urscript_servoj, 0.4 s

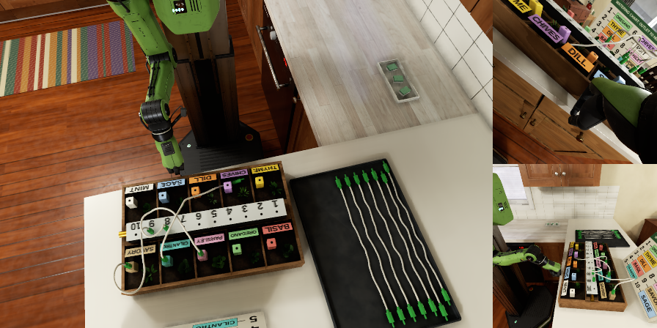R joints -11 -7 121 -76 -13, 399 -117 945, -6 -2 -100, 98 17 -6, 0, tips 15 39 124, 16 54 126, 6 44 75, -10 40 66. Torso joints 875. Base. Camera 898 63 1934, -43 4 -90, 15 99 -2
servoj([-0.1982, -0.1148, 2.1053, -1.3309, -0.2286])
rq_move(255)
set_thumb([0.015, 0.039, 0.124])
set_index([0.016, 0.054, 0.126])
set_middle([0.006, 0.044, 0.075])
set_ring([-0.010, 0.040, 0.066])
set_torso([0.875])
set_base([0.000, 0.000, 0.0000])

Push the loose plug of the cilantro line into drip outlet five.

servoj([-0.1441, -0.1388, 2.0688, -1.4234, -0.0336])
set_middle([0.006, 0.044, 0.074])
set_ring([-0.010, 0.040, 0.065])
set_base([0.000, 0.000, -0.0001])
